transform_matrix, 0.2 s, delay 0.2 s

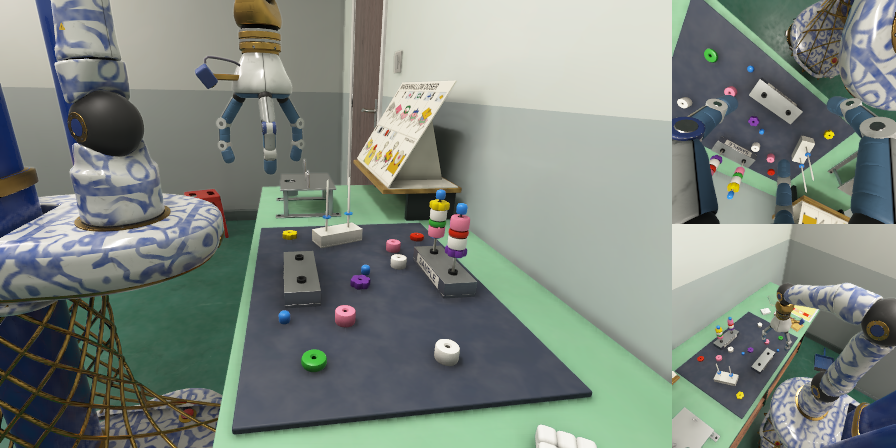R 333 -116 249, -1 -1 -100, -15 99 -1, 110, tips 0 -65 147, 53 31 147, -53 31 147. Base. Camera 361 -712 353, 14 93 -35, 99 -14 2
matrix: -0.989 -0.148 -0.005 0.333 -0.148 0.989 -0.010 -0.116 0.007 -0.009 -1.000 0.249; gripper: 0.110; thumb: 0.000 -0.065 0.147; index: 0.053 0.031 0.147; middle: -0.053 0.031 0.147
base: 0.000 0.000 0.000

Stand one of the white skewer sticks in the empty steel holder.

matrix: -0.952 -0.305 -0.005 0.387 -0.305 0.952 -0.001 -0.029 0.005 0.001 -1.000 0.229; gripper: 0.082; thumb: 0.000 -0.053 0.147; index: 0.039 0.022 0.146; middle: -0.039 0.022 0.146
